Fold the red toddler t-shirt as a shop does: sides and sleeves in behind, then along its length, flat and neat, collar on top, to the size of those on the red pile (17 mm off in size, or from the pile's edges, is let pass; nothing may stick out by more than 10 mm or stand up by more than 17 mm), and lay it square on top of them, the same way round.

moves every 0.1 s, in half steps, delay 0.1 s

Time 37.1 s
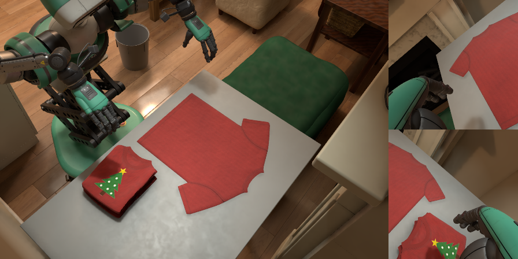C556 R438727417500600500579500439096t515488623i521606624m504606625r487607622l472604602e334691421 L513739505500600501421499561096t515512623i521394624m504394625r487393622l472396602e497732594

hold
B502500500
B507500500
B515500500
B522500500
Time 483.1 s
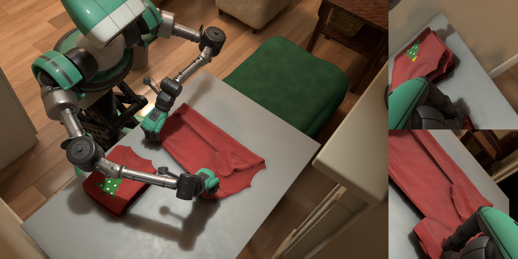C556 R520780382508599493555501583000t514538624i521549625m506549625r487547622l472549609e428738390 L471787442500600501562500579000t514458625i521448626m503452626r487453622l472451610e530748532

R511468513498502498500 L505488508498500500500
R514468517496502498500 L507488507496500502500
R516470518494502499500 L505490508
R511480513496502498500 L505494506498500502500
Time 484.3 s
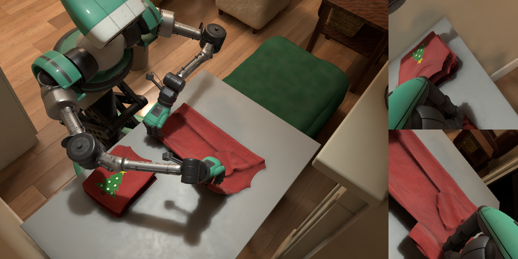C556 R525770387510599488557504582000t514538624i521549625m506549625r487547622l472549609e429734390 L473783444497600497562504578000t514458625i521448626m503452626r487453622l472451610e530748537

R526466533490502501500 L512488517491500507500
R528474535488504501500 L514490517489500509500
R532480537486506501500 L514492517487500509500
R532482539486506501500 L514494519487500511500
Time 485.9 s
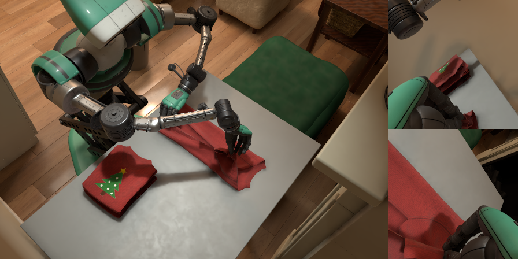C556 R548770415499589455566534566000t515539624i521550626m506549625r487547622l472549609e452725412 L482783457471588463554547570000t514456624i521449626m503452626r487453622l472451610e522753572

R512528517496504502500 L505510508496500502500
R510528515 L505510506496500502500m502512493
R509528511 L505510506
R507526509500502500500 L502508504
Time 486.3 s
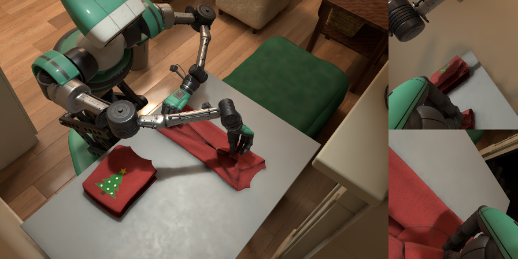C556 R551777418497588453567536564000t515539624i521550626m506549625r487547622l472549609e455728416 L484785458469587461553550568000t513455624i521450626m504450627r487453622l472451610e521754575

R505524508 L502508504
R505524506 L500508504
R504524504 L500508502
R502524504500502500500 L500508500
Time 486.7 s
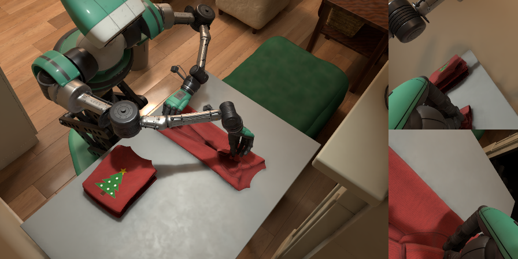C556 R551781419496588453568536564000t515539624i521550626m506549625r487547622l472549609e456730417 L484787459469587461553550568000t513455624i521450626m504450627r487453622l472451610e520754575

R500522504 L500506500
R500516502 L500504502
R500508500
hold
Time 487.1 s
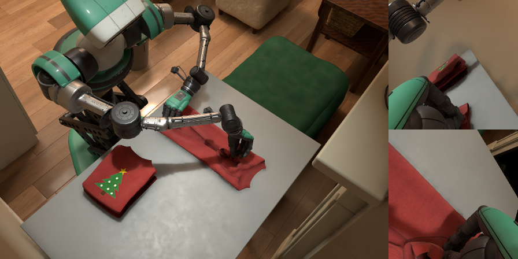C556 R552785420496588453568537563000t515539624i521550626m506549625r487547622l472549609e456732418 L484788459469587461553550568000t513455624i521450626m504450627r487453622l472452610e520755575

hold
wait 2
R502500504 L500500502
R505500506502500498500 L502500504
R507500507 L504500504
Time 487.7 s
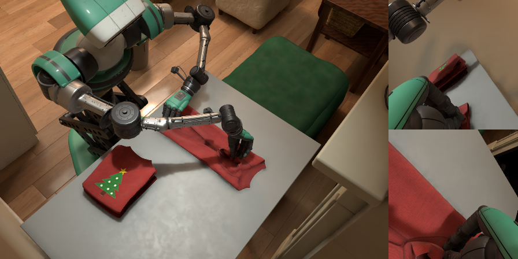C556 R552785420496588453568536563000t515539624i521550626m506549625r487547622l472549609e457732418 L484788459469587461553550568000t513455624i521450626m504450627r487453622l472451610e520755576

R505500506 L504500504
R505500508 L505500506
R507500507 L505500506
R507500507502500498500 L505500506
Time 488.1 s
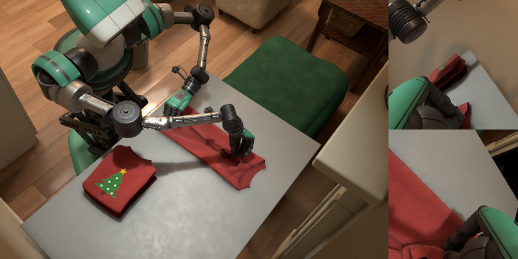C556 R553785421497589454569535564000t515539624i521550626m506549625r487547622l472549609e458732420 L485788460469587461553550568000t513455624i521450626m504450627r487453622l472451610e519754577

R505502508 L505500506
R502502504
Lt507467481
R500498500
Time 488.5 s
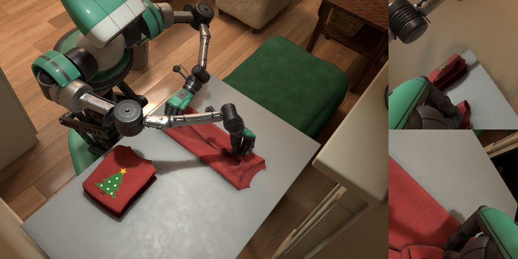C556 R554786423497589455569534564000t515539624i521550626m506549625r487547622l472549609e458733421 L486788461469587461553550568000t513454624i521451625m504449627r487453622l472451610e519754577

hold
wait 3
R500498502506498497500t505532484i498482491m499493496r500502500l500502500 L500496500506502495500t506471484i498518492m501512493r500498500l500498500e508490495
R502498504511496493500t502515494i499496498m499503499r500508500l498507501 L500494502511502493500t504489494i499505497m500501497r500493500l499492500
R502498504515494490500t501495499i500511499m499511500r500517500l499516501e489502477 L502494502513500491500t503510500i500490501m501490498r499483500l499486500
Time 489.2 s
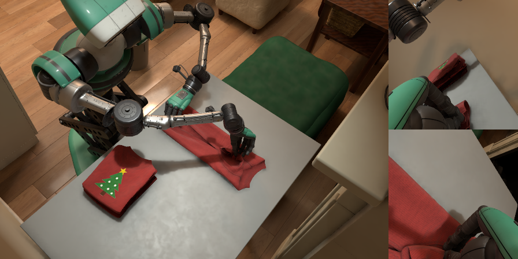C556 R554785423499590457569532565000t514539624i521551626m505549625r487548622l472550609e457733419 L486788461471588463555547569000t512454623i521451625m502449627r487452622l472450610e520752576

R503498506515496490500t501487501i500516500m499517501r500518500l500517500 L502496504513500489500t503518501i500485500m502488499r499487500l500485500
R505496506513496491500t501484501i500515499m499516501l501511499 L500494504513500489500t502521502i500486501m502487499r501492499
R503498506513494491500t500489501m500509500l501507499 L500494504515500488500t501513501i500491500m501492500r501494500l501493500
R502498504515494490500t500497500i500502500m500503500 L502494504515500488500t500504501m501497500
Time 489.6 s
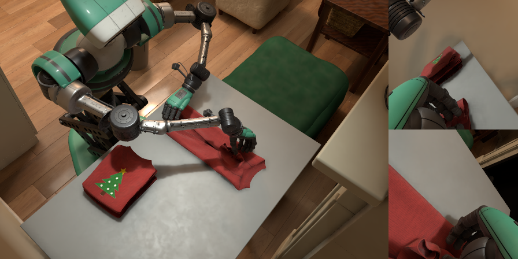C556 R556785425507594467568519571026t515526624i521568625m504567625r487567622l472568609e455735415 L487787462478594473558535573023t515473624i521435626m504434625r488437621l472434610e522750574

R502496504515496490500l501502500 L502494502513500489500
R503498506515496490500 L502494502513500491500t500499500m500501500
R503498506513496493500 L500496502513500491500
R502498502508496495500 L502496502
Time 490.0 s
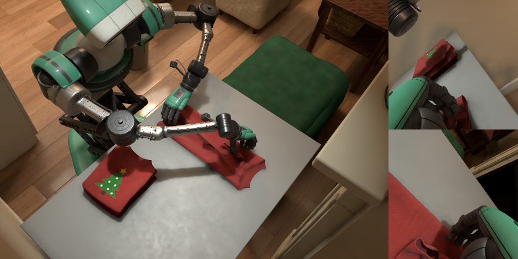C556 R556785426514596476566509574026t515526624i521567625m504568625r487568622l472570609e453737412 L488786463485597481560524576024t515473625i521434626m504434625r488434622l472432610e524749571

L500498502504500496500
hold
L498500500500500500500
hold
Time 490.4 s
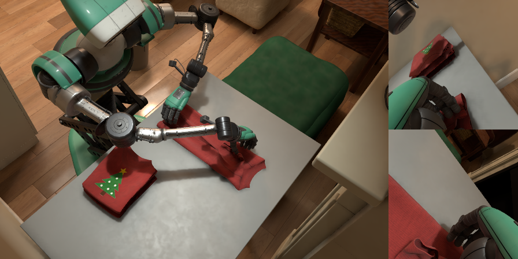C556 R557785426515596479566506575026t515526624i521567625m504568625r487568622l473570609e453738412 L488786463487598484561521577023t515473624i521434626m504434625r488434622l472432610e524749570

hold
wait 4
R498494498504500498500 L500488502504498498500
R496488496508500495500 L502476502508496495500
R491484495512498495500 L502470502509496493500
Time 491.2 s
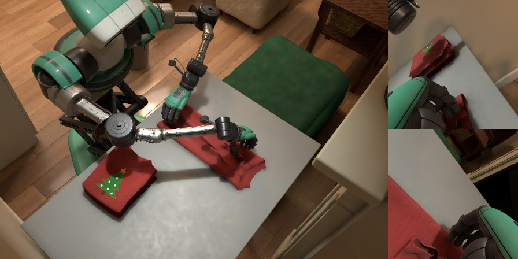C556 R556784426517597481566503575026t515526624i521567625m504568625r487568622l473570609e452738411 L488784463488598486560518578023t515473624i521434626m504434625r488434622l472432610e525748569

R489486493512498495500 L502470502509496493500
R489488491512496495500 L504468504509494493500e509478489
R487490489513496493500 L507468505510490495500
R483494488513496493500 L509470507508486495500
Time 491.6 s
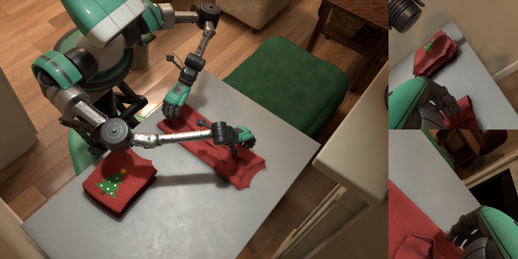C556 R554781425521597490564494577026t515526624i521567625m504568625r487568622l473570609e448740407 L489778464494599492557510581023t515473624i521434626m504434625r488434622l472432610e527744567

R480496484513498491500 L511472507506484495500
R480498482513496491500 L515472508506484495500
R480498480513496491500 L515474510508486497500
R480502484511496491500 L515478510506486497500
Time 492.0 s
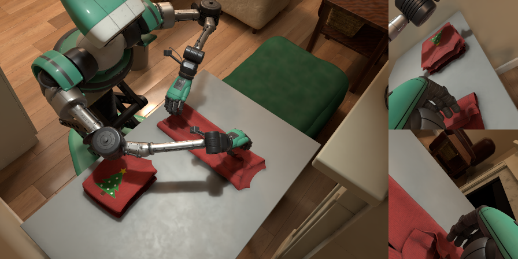C556 R551781421528596499561483577026t515526624i521567625m504568625r487568622l473570609e442745401 L492773466497600496548505588023t515473624i521434626m504434625r488434622l472432610e527741568

R482504486509498491500 L515482510506486497500
R485510490509498493500 L515484510504488498500
R489516491507498493500 L513488509504490498500
R494514497 L509492505
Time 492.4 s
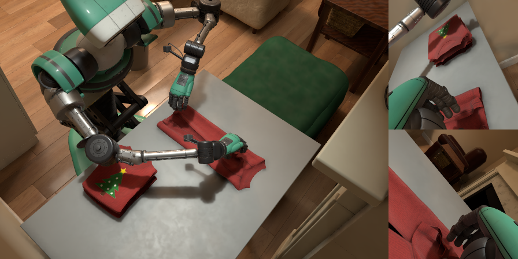C556 R548783419533594505559475577026t515526624i521567625m504568625r487568622l473570609e437749398 L495769468499600499540501592023t515473624i521434626m504434625r488434622l472432610e526739570

hold
hold
L498500502
hold
hold
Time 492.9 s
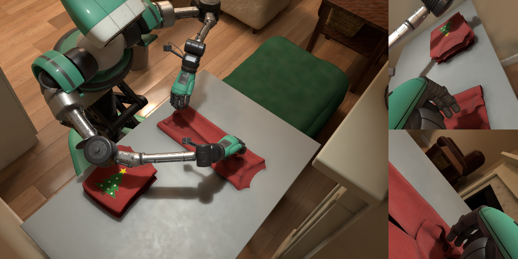C556 R548784419534594506558474577026t515526624i521567625m504568625r487568622l473570609e437750398 L496769469499600500540501592023t515473624i521434626m504434625r488434622l472432610e526739570

hold
L498500500
hold
hold
L500500500
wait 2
R505500506
R509500511e509494505
R514500515502500500500e513494507
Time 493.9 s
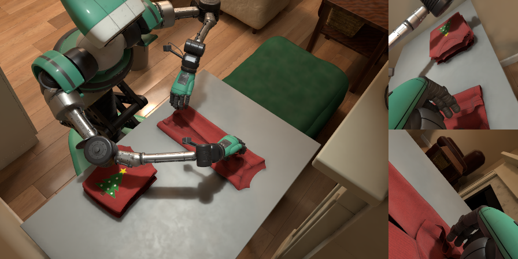C556 R548784420534594506558474577026t515526624i521567625m504568625r487568622l473570609e438749399 L496769468499600500540501592023t515473624i521434626m504434625r488434622l472432610e526739570

R514500517
R514500519
R516498518
R516500518
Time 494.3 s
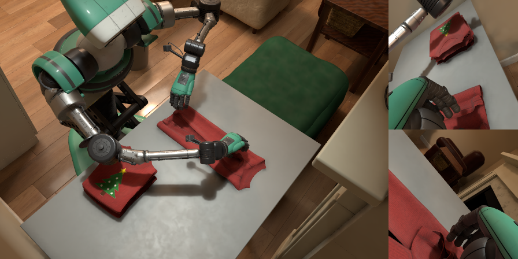C556 R551784423534594507558474577026t515526624i521567625m504568625r487568622l473570609e441749401 L496769468499600500540501592023t515473624i521434626m504434625r488434622l472432610e527739570

R518502520500498500500
R518502520
R520500522498500498500
R520500522
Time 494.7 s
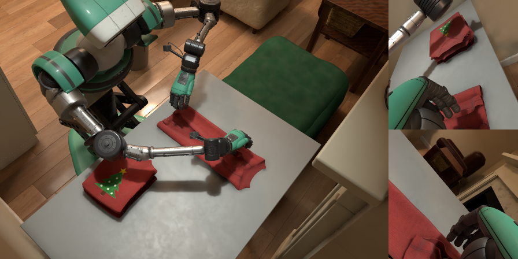C556 R555785427533594507558474577026t515526624i521567625m504568625r487568622l473570609e444749405 L496769469499600500540501592023t515473624i521434626m504434625r488434622l472432610e527739570

R520502522
R521502524500500498500
R520500522
R518500522500500498500
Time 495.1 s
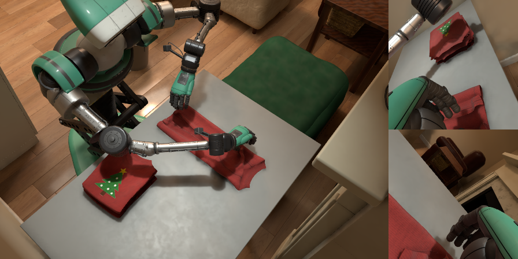C556 R560785432535594506558474577026t515526624i521567625m504568625r487568622l473570609e448748409 L496769469499600500540501592023t515473624i521434626m504434625r488434622l472432610e527739570

R518498520498500498500
R518498518
R516498518
R516500516500500498500
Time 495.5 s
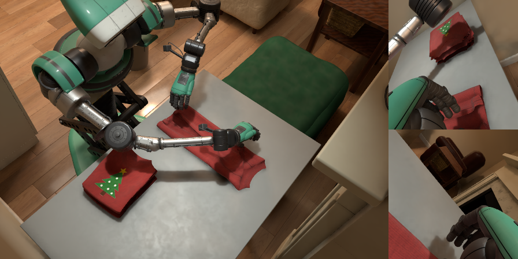C556 R563785436535593505557474578026t515526624i521567625m504568625r487568622l473570609e452747414 L496769469499600500540501592023t515473624i521434626m504434625r488434622l472432610e527739570

R514500515
R514498515
R511496513
R507486511496500500500
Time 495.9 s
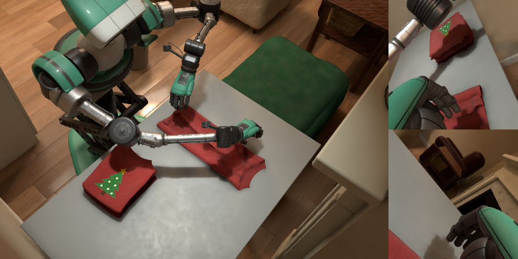C556 R566785439536593505557474578026t515526624i521567625m504568625r487568622l473570609e454747417 L496769468499600500540501592023t515473624i521434626m504434625r488434622l472432610e527739570

R503478506494502503500
R501472506492502505500e506468501
R500474504493502507500e506462503
R500472504494502505500e506466503
